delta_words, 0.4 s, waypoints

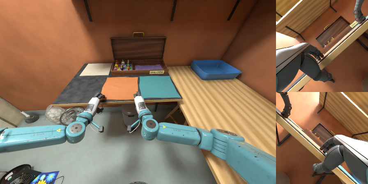R -8 439 380, -14 71 69, -14 -71 69, 54, tips 15 13 124, 21 82 125, 4 82 125. L -223 442 374, 6 70 71, -5 71 -70, 61, tips 15 -9 124, 21 -85 125, 4 -85 126. Base. Head -3 43. Camera 427, 0 68 73, 100 0 0

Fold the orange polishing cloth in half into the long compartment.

R down 2 near 4 tipaway 0 close 1t500501500i499498501m500498500 L down 2 near 5 tipaway 0 close 1t500500500i500502500m501501499 B500500500 E500499
